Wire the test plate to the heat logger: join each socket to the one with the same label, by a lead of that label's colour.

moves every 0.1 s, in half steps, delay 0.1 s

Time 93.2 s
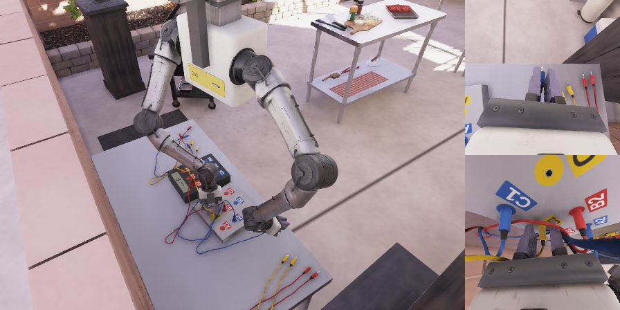C543 R478778452507589456599500515026e413700511 L551759427570565529538501408011e560663401

R489434544512502500500e454470497 L455444559490502530500
R485424556518502502500e450462493 L447464569490502530500
R481420562526502502500e450462493 L439484577490502530500
R481428572530502500500e454466497 L435498585490502530500
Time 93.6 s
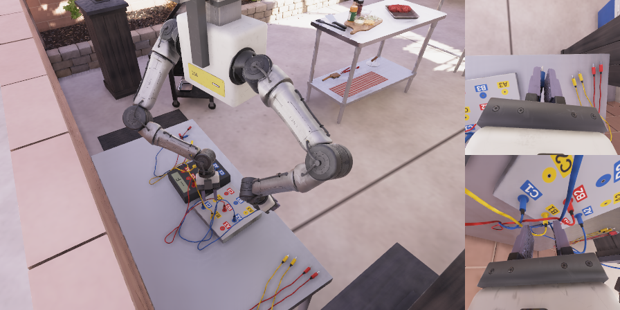C543 R475763463505594465599499513041e403694510 L541748440553582522536501407011e569654403

R479440578532502502500e460472502 L433504587492502532500
R477458588534502502500e466480512 L433506587492502532500
R475474596536504502500e466490522 L431506587490502532500
R471488604536504502500e468498530 L429504589490502532500
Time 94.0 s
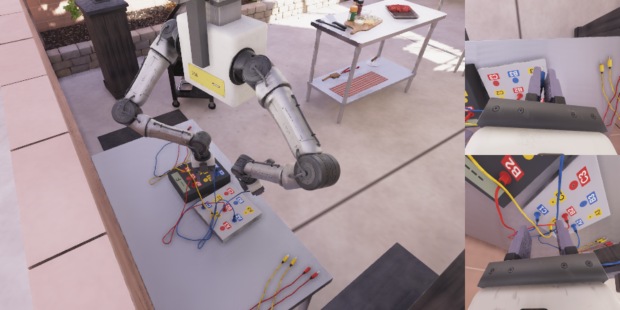C543 R469750483504600492599497511045e392687513 L524749462530595513534502406011e559667403

R471496608536504502500e468502536 L431504589490502530500
R471500610536504502500e468504540 L433504587490502530500
R469500612536502502500e469506544 L431504587490502532500e432590541
R469498612536502502500e469504546 L431502587490502532500e429590553
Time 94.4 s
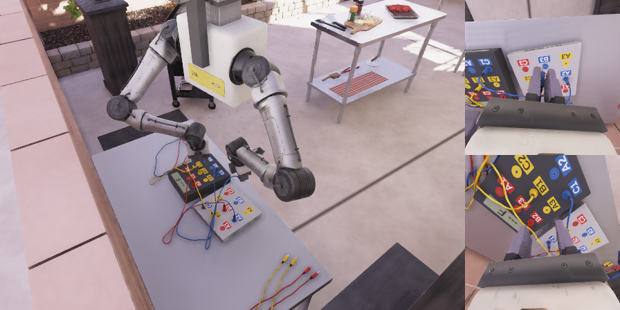C543 R463749507502598518600497508045e385688521 L508750481507600505531502405011e545686409

R471498610536504502500e471504548 L431502587490502532500e429588565
R471498610534504502500e471504552 L431506587490502532500e431584575
R471496610534502502500e473504554 L433510585490502530500e435576581
R469496608536502500500e473502554 L435518581490502530500e441566583
